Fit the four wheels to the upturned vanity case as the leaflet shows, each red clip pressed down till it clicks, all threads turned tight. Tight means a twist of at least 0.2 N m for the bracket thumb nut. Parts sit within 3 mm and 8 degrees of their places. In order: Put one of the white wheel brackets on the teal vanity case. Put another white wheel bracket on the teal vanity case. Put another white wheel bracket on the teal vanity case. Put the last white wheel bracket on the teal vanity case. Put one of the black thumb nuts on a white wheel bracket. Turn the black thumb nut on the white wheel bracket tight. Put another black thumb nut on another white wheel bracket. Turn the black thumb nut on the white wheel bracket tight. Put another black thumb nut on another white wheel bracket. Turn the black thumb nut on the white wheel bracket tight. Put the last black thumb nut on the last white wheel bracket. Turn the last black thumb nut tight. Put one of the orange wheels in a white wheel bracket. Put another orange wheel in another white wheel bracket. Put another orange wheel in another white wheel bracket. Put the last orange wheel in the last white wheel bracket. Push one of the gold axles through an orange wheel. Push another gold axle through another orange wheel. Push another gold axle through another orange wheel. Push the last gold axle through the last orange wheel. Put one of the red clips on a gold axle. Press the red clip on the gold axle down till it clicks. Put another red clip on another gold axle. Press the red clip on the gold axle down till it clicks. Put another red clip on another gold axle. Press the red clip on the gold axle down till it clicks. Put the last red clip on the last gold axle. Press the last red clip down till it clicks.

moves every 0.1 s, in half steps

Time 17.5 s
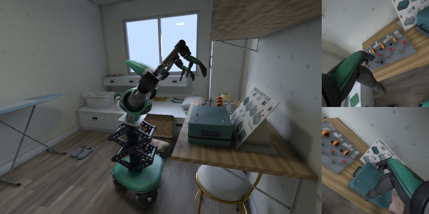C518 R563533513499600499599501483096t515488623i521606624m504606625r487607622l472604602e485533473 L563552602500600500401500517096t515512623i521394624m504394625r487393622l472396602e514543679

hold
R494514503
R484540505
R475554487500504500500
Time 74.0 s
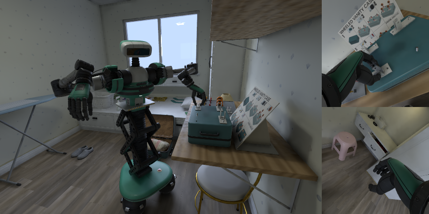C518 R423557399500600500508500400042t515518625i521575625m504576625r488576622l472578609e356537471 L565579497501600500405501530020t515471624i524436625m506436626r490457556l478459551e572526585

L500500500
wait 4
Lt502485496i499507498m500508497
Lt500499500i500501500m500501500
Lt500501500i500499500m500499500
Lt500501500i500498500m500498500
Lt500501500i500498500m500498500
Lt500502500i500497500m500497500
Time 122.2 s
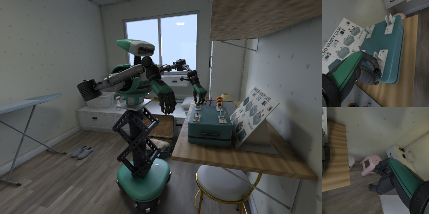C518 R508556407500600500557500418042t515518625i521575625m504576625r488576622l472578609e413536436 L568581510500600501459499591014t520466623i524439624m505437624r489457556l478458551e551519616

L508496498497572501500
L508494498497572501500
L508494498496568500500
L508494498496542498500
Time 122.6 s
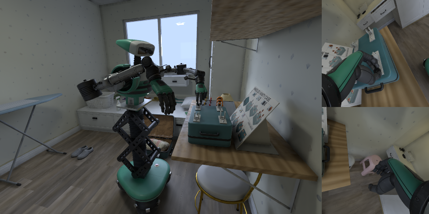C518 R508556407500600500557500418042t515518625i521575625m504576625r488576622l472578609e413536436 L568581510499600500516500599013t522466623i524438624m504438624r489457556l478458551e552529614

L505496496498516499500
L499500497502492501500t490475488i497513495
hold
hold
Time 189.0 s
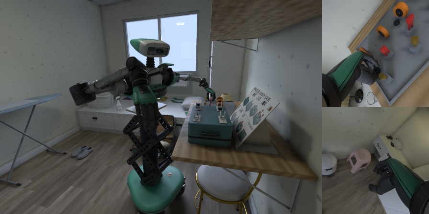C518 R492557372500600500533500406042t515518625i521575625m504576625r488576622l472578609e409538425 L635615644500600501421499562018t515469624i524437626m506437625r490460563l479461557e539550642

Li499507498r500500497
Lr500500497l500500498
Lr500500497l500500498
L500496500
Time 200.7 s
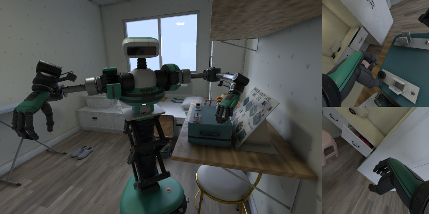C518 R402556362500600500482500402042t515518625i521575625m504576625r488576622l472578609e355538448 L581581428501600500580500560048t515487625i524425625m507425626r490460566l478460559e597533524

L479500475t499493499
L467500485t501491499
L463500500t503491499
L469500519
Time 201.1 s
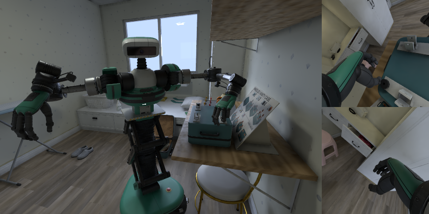C518 R401557361500600500482500402042t515518625i521575625m504576625r488576622l472578609e355538448 L574581425501600500580500560039t514479624i524425625m507425626r490460566l478460559e597533520

L485500533t503497500
L502500533t502501500
L518500526t500504501
L527502517502500501500t499507501
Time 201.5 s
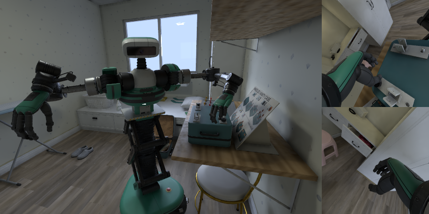C518 R401557361500600500482500402042t515518625i521575625m504576625r488576622l472578609e355538448 L575581431500600499580500560034t518474623i524425625m507425626r490460566l478460559e597534527

L529502505t497509501
L531502494t495511501
L526502482t493511501
L519500474t489508501
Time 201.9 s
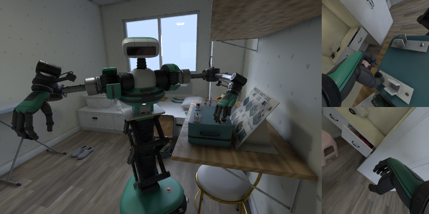C518 R401556362500600500482500402042t515518625i521575625m504576625r488576622l472578609e355538448 L580581430500600500579500561048t519487625i524425625m507425626r490460566l478460559e597534526

L506500472t489502500
L493500471t492497499e500492475
L480500478t500495500
L471498486t503495500
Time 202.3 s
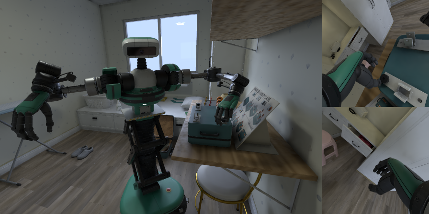C518 R401557361500600500482500402042t515518625i521575625m504576625r488576622l472578609e356538448 L578581424501600500580499560046t510486624i524425625m507425626r490460566l478460559e597533521

L470498502t504495500
L472500519t506495500
L483500532t507498500
L500502537t508501500
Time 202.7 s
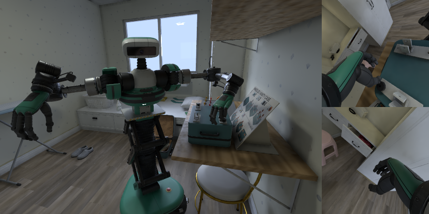C518 R401557361500600500482500402042t515518625i521575625m504576625r488576622l472578609e355538448 L573581427501600500580499560038t512477624i524425625m507425626r490460566l478460559e597533523

L517502532
L528502520t504506501
L531502506t500508501
L531502494t497509501
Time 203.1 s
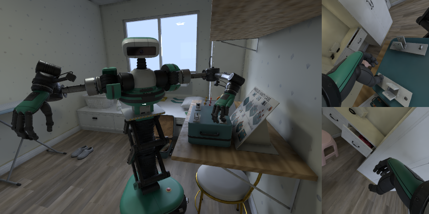C518 R401556362500600500482500402042t515518625i521575625m504576625r488576622l472578609e355538448 L578581431500600500580500560039t523479624i524425625m507425626r490460566l478460559e597533527

L524502486t494508501
L517500477t491505501
L506500472t490501500
L495500472t491496500
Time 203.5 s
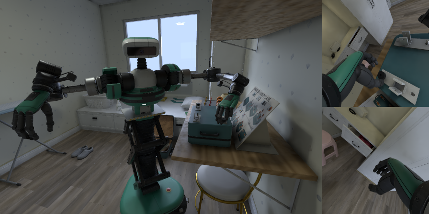C518 R402556361500600500482500402042t515518625i521575625m504576625r488576622l472578609e356538448 L580581427500600500580500561051t515491625i524425625m507425626r490460566l478460559e597533523

L481500476t494493499
L470498484t497491499
L466498500t501492499
L472500519t503494500
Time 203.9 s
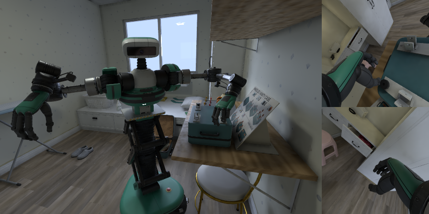C518 R401557361500600500482500402042t515518625i521575625m504576625r488576622l472578609e355538448 L574581425500600500580499560041t510481624i524425625m507425626r490460566l478460559e597533520

L485500531t504498500
L504500534t504501501
L518502530t505504501
L528502520t504507501e499492518
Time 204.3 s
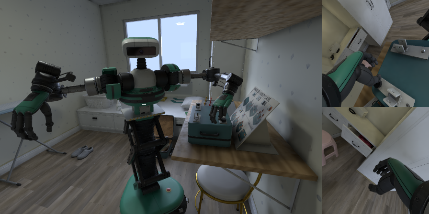C518 R401557361500600500482500402042t515518625i521575625m504576625r488576622l472578609e355538448 L574581431500600500580500560034t517473623i524425625m507425626r490460566l478460559e597534526

L533502507t501510501e499496506
L532502495t498512501e500498496
L526504485t494512501
L518502476t491508501
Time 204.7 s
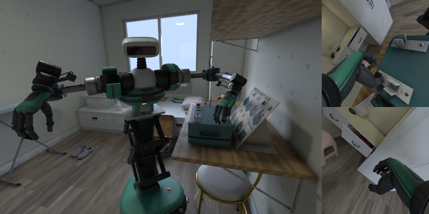C518 R401557362500600500482500402042t515518625i521575625m504576625r488576622l472578609e355538448 L579582431500600500580500561045t522485625i524425625m507425626r490460566l478460559e597533526

L507500470t490503500
L496498470t492498500
L481498476t495495499
L471498486t499494499
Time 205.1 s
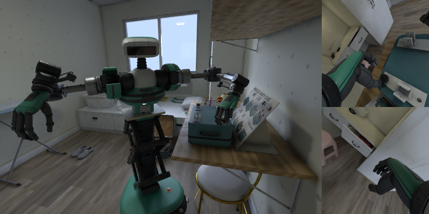C518 R402557361500600500482500402042t515518625i521575625m504576625r488576622l472578609e355538448 L578582424500600500580499560048t510487624i524425625m507425626r490460566l478460559e597533521

L468498501t501493499
L472500519t504494500
L485500531t506496501
L501502535t508499501
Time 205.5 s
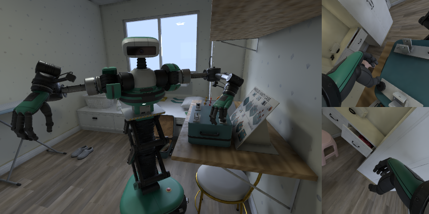C518 R401557361500600500482500402042t515518625i521575625m504576625r488576622l472578609e355538448 L573581428501600500580500560036t510476623i524425625m507425626r490460566l478460559e597533523

L511502531t508503501
Lt506506501
Lt503508501
Lt500506501
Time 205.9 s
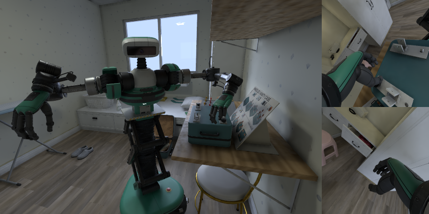C518 R402556361500600500482500402042t515518625i521575625m504576625r488576622l472578609e355538448 L574582431500600500580500560041t518481624i524425625m507425626r490460566l478460559e597533527

Lt498503500
Lt497502500
L504500502t496501500
L514500503t496501500
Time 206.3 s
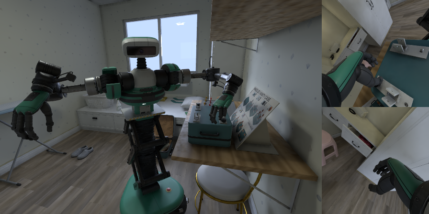C518 R401557361500600500482500402042t515518625i521575625m504576625r488576622l472578609e355538448 L574582431500600500580500560041t518481625i524425625m507425626r490460566l478460559e597533527

L525500504t496501500
L529500497t495503500
L527500488t493504500
L519500478t491503499
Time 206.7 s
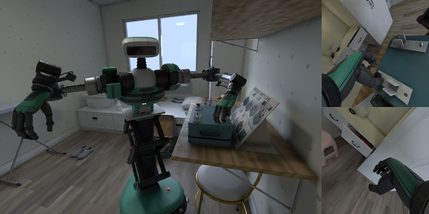C518 R401556362500600500482500402042t515518625i521575625m504576625r488576622l472578609e355538448 L580582431500600500579500561046t518486625i524425625m507425626r490460566l478460559e597534527

L511498472t491499499
L497498471t493496499
L485498474t496494499
L474498481t500495500
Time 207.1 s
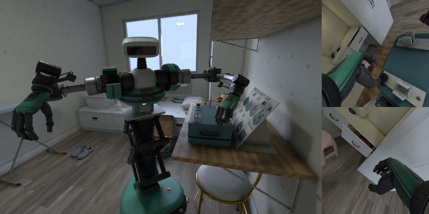C518 R402557361500600500482500402042t515518625i521575625m504576625r488576622l472578609e355538448 L579582425500600500580500560044t509483624i524425625m507425626r490460566l478460559e597534521

L468498492t502496500
L469500511t504498501
L478500527t505500501e501494528
L495500534
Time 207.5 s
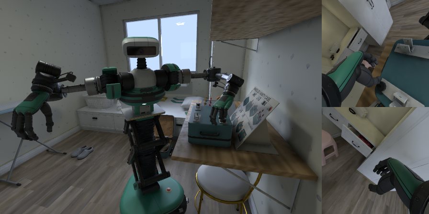C518 R401557361500600500482500402042t515518625i521575625m504576625r488576622l472578609e355538448 L573582427501600500580500560037t511477624i524425625m507425626r490460566l478460559e597533523

L511500534t506504501
L522502526t505507501
L533502515t503509501
L540502506t499510500
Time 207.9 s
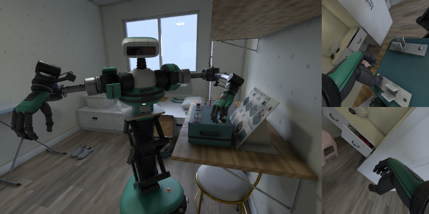C518 R401556362500600500482500402042t515518625i521575625m504576625r488576622l472578609e355538448 L577582432500600500580500560039t521479625i524425625m507425626r490460566l478460559e597533527

L542502502t496509500
L528500499t494506500
Lt497499500
Lt498496500
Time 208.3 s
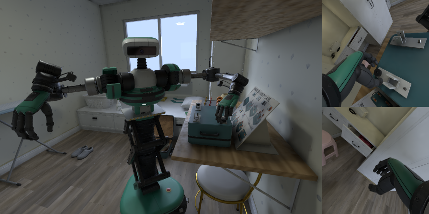C518 R402557361500600500482500402042t515518625i521575625m504576625r488576622l472578609e356538448 L582582432500600500580500560045t515485624i524425625m507425626r490460566l478460559e597533528

hold
L502500501
Lt500499500
hold
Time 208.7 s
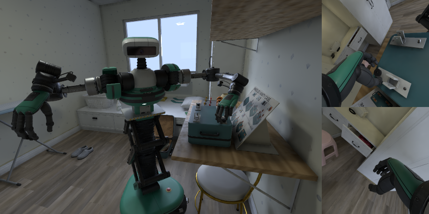C518 R402557361500600500482500402042t515518625i521575625m504576625r488576622l472578609e355538448 L582582432500600500580500560042t515482624i524425625m507425626r490460566l478460559e597533527

hold
hold
L496498495
L493500492
L494500481
